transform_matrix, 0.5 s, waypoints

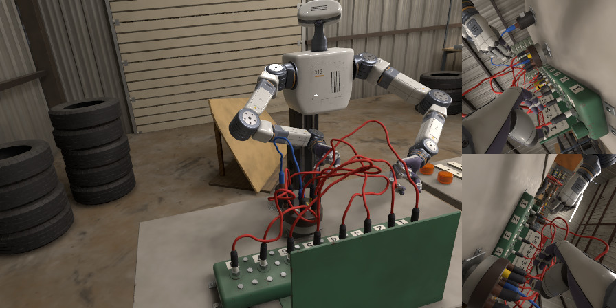R 485 -212 172, 66 -73 -21, 75 66 5, 24, tips 15 27 124, 24 66 126, 6 66 125, -10 40 66, -21 39 59. L 656 1 145, 90 -36 -23, 37 93 -3, 32, tips 15 -23 124, 23 -70 125, 6 -71 126, -10 -40 66, -22 -39 60. Base. Camera 1391 -717 674, -91 18 -37, 23 97 -9
right matrix: -0.100 0.747 0.657 0.485 0.188 0.663 -0.725 -0.212 -0.977 0.051 -0.207 0.172; gripper: 0.024; thumb: 0.015 0.027 0.124; index: 0.024 0.066 0.126; middle: 0.006 0.066 0.125; ring: -0.010 0.040 0.066; little: -0.021 0.039 0.059
left matrix: -0.225 0.367 0.903 0.656 0.060 0.930 -0.363 0.001 -0.972 -0.028 -0.231 0.145; gripper: 0.032; thumb: 0.015 -0.023 0.124; index: 0.023 -0.070 0.125; middle: 0.006 -0.071 0.126; ring: -0.010 -0.040 0.066; little: -0.022 -0.039 0.060
base: 0.000 0.000 0.000

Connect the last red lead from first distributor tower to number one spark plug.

right matrix: -0.098 0.748 0.656 0.431 0.187 0.662 -0.726 -0.151 -0.978 0.052 -0.204 0.177; index: 0.023 0.066 0.126; middle: 0.006 0.067 0.125
left matrix: -0.224 0.369 0.902 0.585 0.059 0.929 -0.366 0.056 -0.973 -0.029 -0.230 0.162; thumb: 0.015 -0.024 0.124; middle: 0.005 -0.071 0.125; little: -0.021 -0.039 0.059
